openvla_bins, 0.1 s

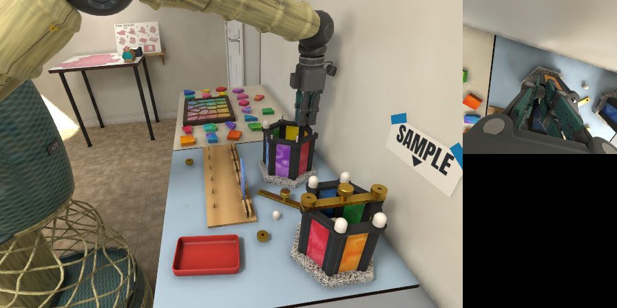R 214 -104 750, 5 85 53, 12 52 -84, 13. Camera 480, -5 -84 -53

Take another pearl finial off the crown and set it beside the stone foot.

127 128 128 126 131 124 16
